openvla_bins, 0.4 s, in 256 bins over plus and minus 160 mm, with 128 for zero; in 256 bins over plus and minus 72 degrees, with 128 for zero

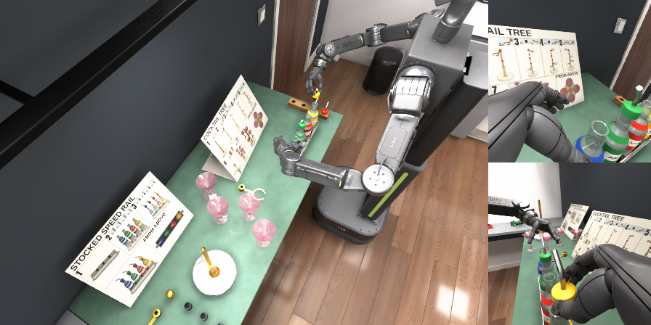R 333 -325 1347, 20 96 20, -91 26 -32, 23, tips 13 20 104, 20 54 105, 5 57 106, -8 36 47, -18 35 43. L 194 -83 1243, 52 -16 84, 76 53 -37, 81, tips 13 11 103, 17 -89 104, 3 -90 105, -10 -90 102, -24 -88 86. Base. Camera 1205, -3 -54 -84

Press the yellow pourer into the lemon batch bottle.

128 134 128 127 127 128 27 128 128 128 128 128 128 128 128 128 128 128 128 128 128 128 128 128 128 128 128 128 255 128 128 128 128 128 128 128 128 128 128 128 128 128 128 128 128 128 128
